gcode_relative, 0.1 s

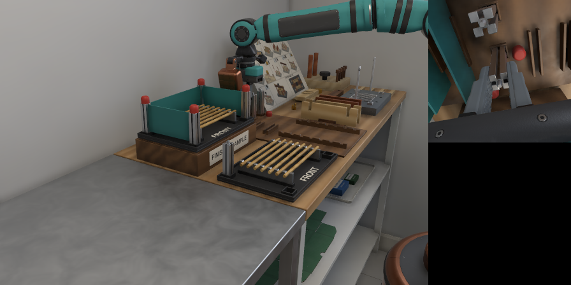R 732 324 84, 0 0 -100, -98 -21 0, 19. Base. Camera -117 1295 439, 67 -65 -36, -70 -71 -1

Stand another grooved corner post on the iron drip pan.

G91 G1 X-0.4 Y-0.2 Z13.8 A0.0 B0.0 C0.0 S0.2
